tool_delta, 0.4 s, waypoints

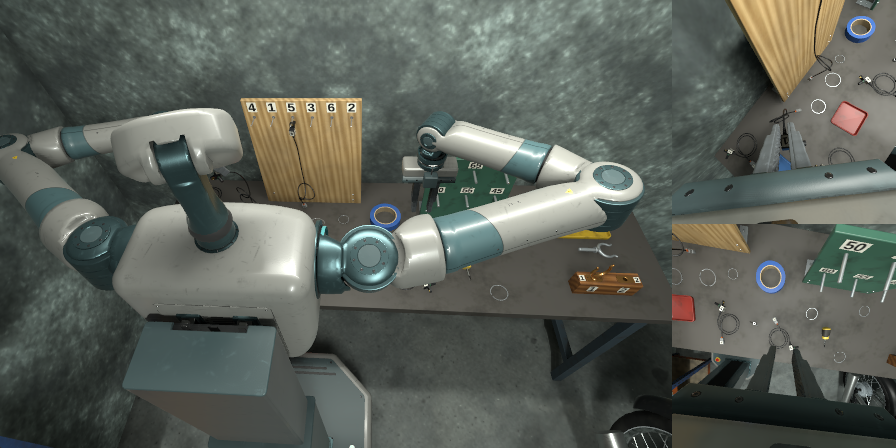R 198 823 677, 0 100 0, 100 0 -6, 30. L -401 854 876, 26 91 32, 66 8 -75, 14. Base. Camera 1131, -4 80 60, 100 5 0

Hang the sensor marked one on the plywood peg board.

R500501501500500500500 L546524378526466439486 B500500500
